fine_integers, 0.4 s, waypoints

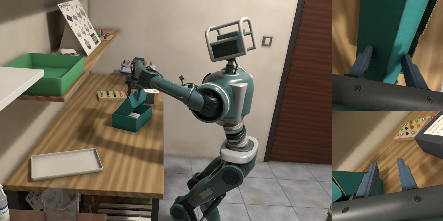R 522 -288 950, 97 18 -15, 9 -89 -45, 33. L 562 2 976, 12 1 -99, -99 -10 -12, 52. Base. Camera -311 1539 1630, 37 -85 -38, -90 -42 7
52219,-28773,94971,-20833,3131,-17158,3311,56203,218,97573,-22613,20436,-1232,5245,0,0,0

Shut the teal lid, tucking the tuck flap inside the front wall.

54202,-37777,94971,-18171,6189,-13081,3311,56244,270,97480,-22614,20402,-1255,5153,-21,31,-1
